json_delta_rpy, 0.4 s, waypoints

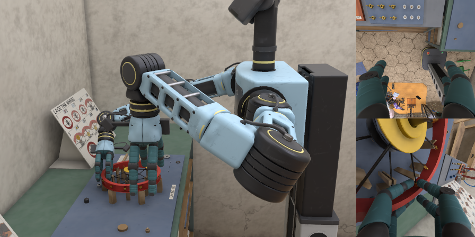R 580 -139 86, -6 68 -73, -14 72 68, 4, tips 18 -10 130, 19 10 130, -19 9 130, -19 -9 130. L 331 341 334, 0 0 -100, 0 -100 0, 112, tips 19 66 131, 19 -66 131, -19 -66 131, -19 66 131. Base. Camera 201 1058 683, 8 -95 -30, -100 -8 -2

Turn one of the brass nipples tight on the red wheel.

{"right": {"position": {"x": 0.0, "y": 0.7, "z": -1.5}, "rotation": {"roll": 0.1, "pitch": 0.0, "yaw": 0.1}, "grip": 0.00, "thumb": {"thumb_x": 0.0, "thumb_y": 2.2, "thumb_z": -0.7}, "index": {"index_x": 0.0, "index_y": -5.5, "index_z": -1.7}, "middle": {"middle_x": 0.0, "middle_y": -5.5, "middle_z": -2.0}, "ring": {"ring_x": 0.0, "ring_y": 5.5, "ring_z": -2.0}}, "left": {"position": {"x": 0.5, "y": -0.2, "z": -0.1}, "rotation": {"roll": 0.0, "pitch": 0.1, "yaw": 0.0}}}
